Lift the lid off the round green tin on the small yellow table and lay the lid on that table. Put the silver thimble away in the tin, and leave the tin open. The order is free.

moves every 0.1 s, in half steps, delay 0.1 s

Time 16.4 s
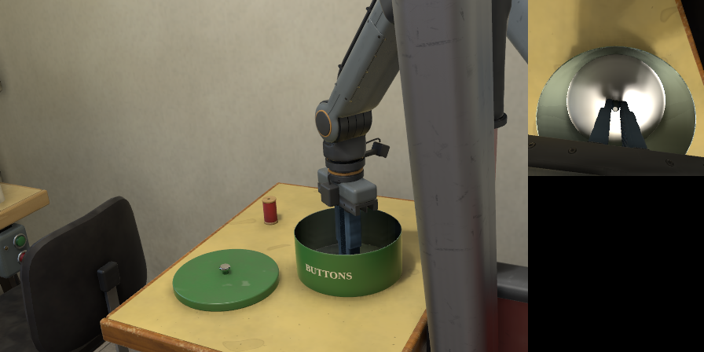C522 R527657519500600500543500410016e564511454

hold
hold
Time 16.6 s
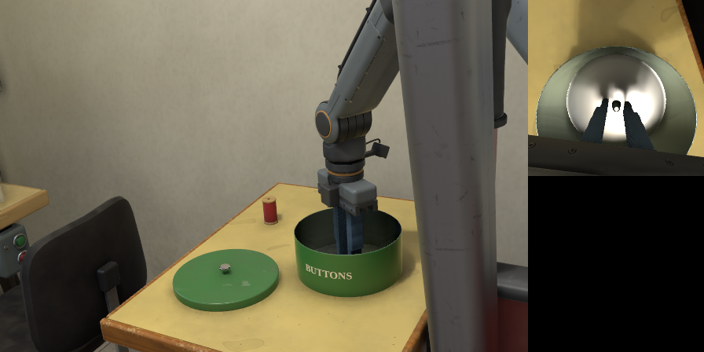C522 R527657519500600500543500410045e564511454

R500498500
hold
hold
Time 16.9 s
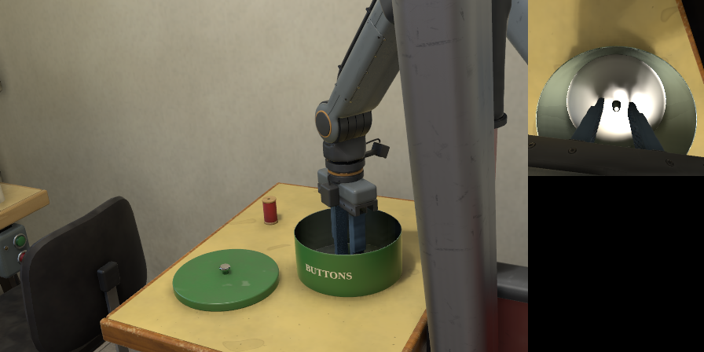C522 R527657519500600501543500410045e564511454

hold
R500486500
R500470500
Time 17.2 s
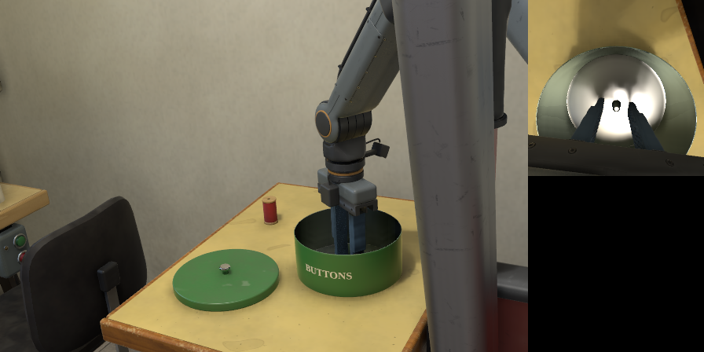C522 R527657519500600500543500410045e564511453

R500450500
R500434500
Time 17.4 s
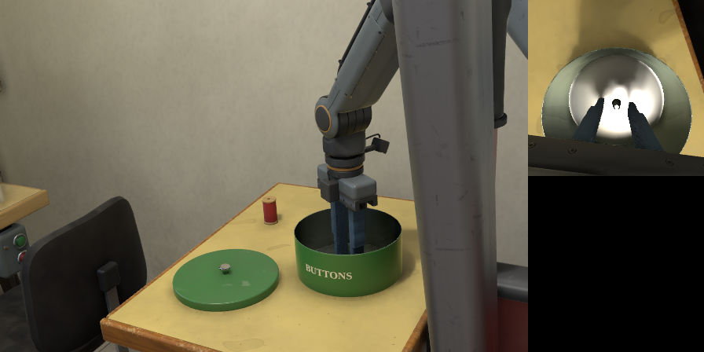C522 R527653519500600501543500410045e565508451

R500416500
R501410498
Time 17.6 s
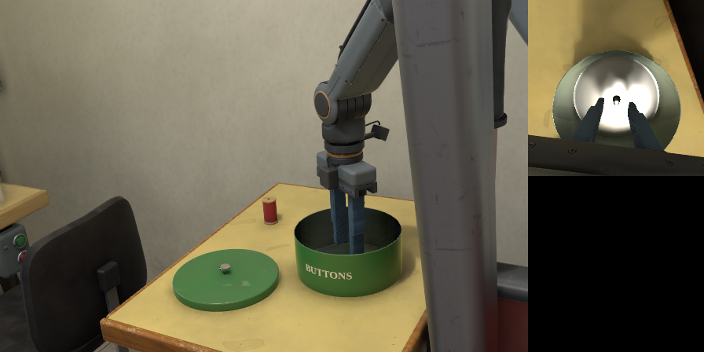C522 R527644519500600501543501410045e568504447

R502408492
R506410487
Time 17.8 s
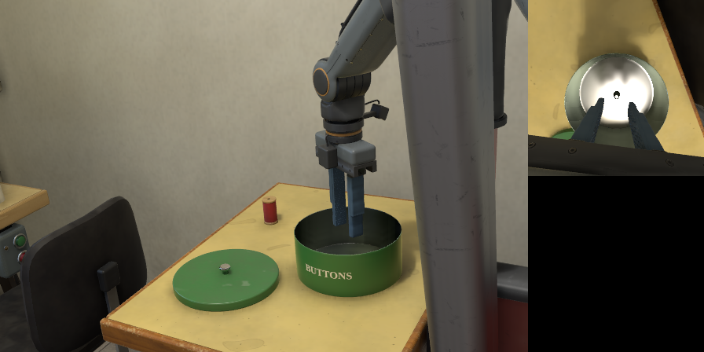C522 R527634519500600501543501410045e570500442

R512420481
R516434475
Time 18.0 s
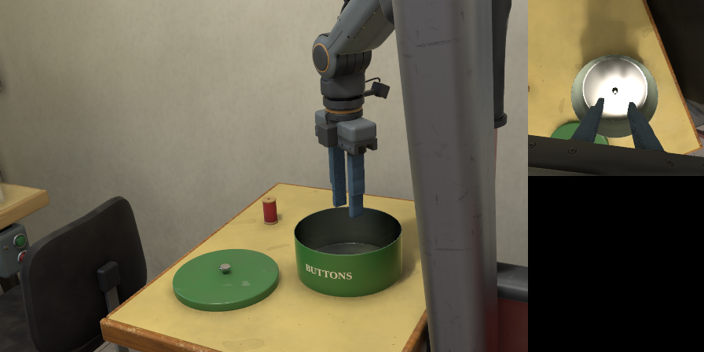C522 R528624517500600501543501410045e573496437

R513452477
R509470482
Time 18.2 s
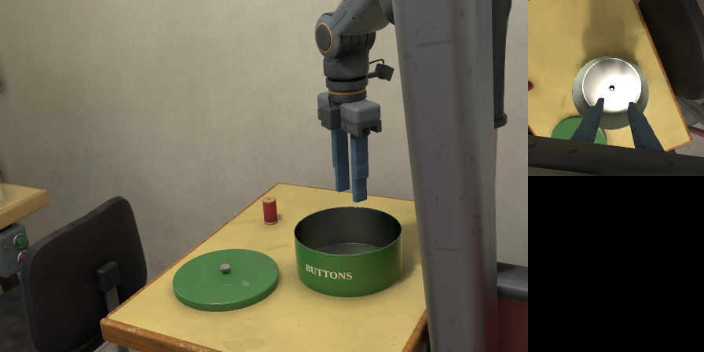C522 R530617514500600501543501410045e575493433

R505486491
hold
